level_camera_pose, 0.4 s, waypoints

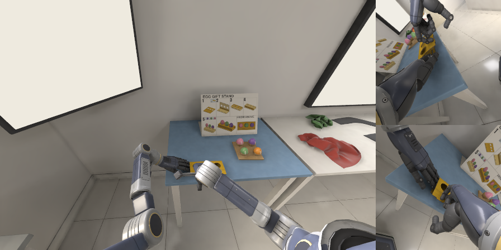R 48 585 334, 0 100 -6, -4 6 100, 31, tips 16 15 107, 16 78 108, 6 44 74, -10 41 66, -22 39 59. L -74 644 403, 14 99 2, -98 14 -11, 31, tips 56 -104 75, 27 -144 96, 4 -155 101, -17 -144 97, -39 -121 88. Camera 1437, 0 59 81, 100 0 0
R512646333500600494496506600031t500500500i500500500m500500500r500500500l500500500 L481661351514599502402514489031t500500500i500500500m500500500r500500500l500500500

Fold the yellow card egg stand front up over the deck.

R512637341500600493496507600031i499502502m500500499 L481662351509600501401509489014i500501501m501521518r496500501l499498497
